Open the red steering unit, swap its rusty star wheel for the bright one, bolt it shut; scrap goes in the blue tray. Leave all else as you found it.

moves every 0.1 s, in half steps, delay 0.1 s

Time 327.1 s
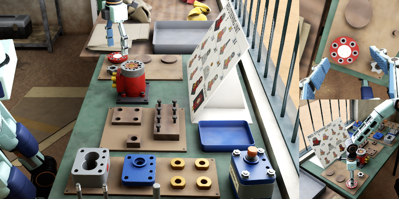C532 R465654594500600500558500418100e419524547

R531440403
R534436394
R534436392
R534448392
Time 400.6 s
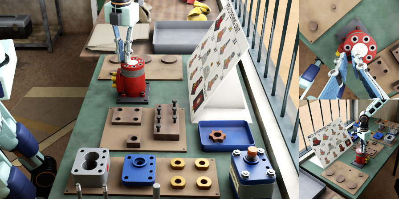C532 R476640541499600500573501431012e417509516

R507500496499624499495
R505500494500620500500
R505500494500622500500
R503500494499620499500
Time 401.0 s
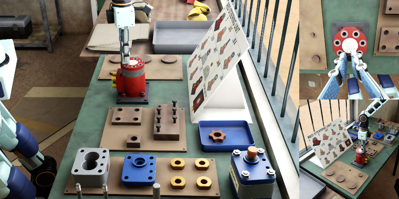C532 R476640539499600501502501400012e415509521

R501500496499620499500
R500500494500614500500
R501500499500568500500
hold
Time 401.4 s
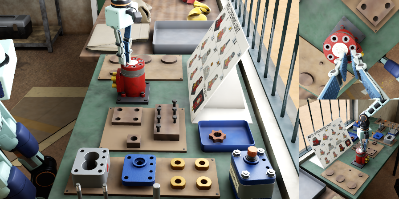C532 R476640538500600501433500426012e413509525

hold
R503500500500500500500
R504500501500492500510
R504500504499454499507
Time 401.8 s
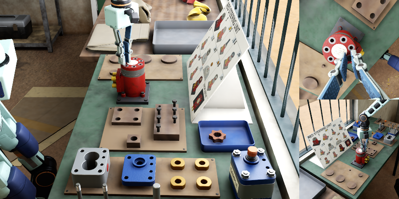C532 R476640538500600500438500422018e413509525

R503500506499410499500
R502500504500390500500
R503500506500386500500
R500500506500386500500
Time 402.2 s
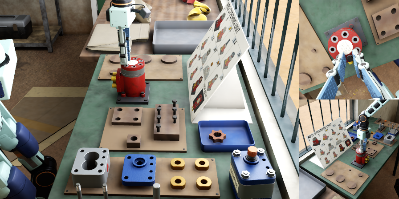C532 R477640540500600500514500401019e415509521

R497500506500386500500
R496498504500388500500
R496500504501388501500
R496500504501388501500
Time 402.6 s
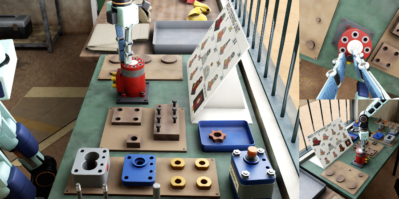C532 R476640541500600500578500437019e416509516

R496500502500394500488
R496500502500434500500
R499500501500478500500
hold
